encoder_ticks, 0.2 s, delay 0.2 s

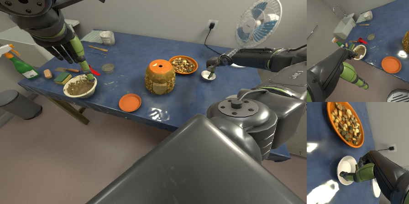R joints 57 101 -88 81 71 -24 8, 319 -743 852, -10 -36 -93, 97 -26 -1, 11, tips 54 10 120, 20 33 103, 5 41 64, -10 37 59, -23 38 54. L joints 119 12 -84 102 83 -96 89, 422 -43 1148, 0 0 -100, -100 0 0, 96, tips 15 12 123, 21 -106 124, 4 -106 125, -13 -107 122, -28 -104 102. Torso joints 397. Camera 78 -47 1354, 45 -34 -82, -60 -80 0
2694,3201,1049,2966,2858,1779,2141,11,54,10,120,20,33,103,5,41,64,-10,37,59,-23,38,54,3401,2186,1092,3211,2994,958,3065,96,15,12,123,21,-106,124,4,-106,125,-13,-107,122,-28,-104,102,397

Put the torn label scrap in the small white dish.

2771,3172,990,2807,3448,1706,1663,12,55,11,120,20,33,103,5,41,64,-10,38,59,-23,38,54,3401,2186,1092,3211,2994,958,3065,96,15,12,123,21,-106,124,4,-106,125,-13,-107,122,-28,-104,102,397
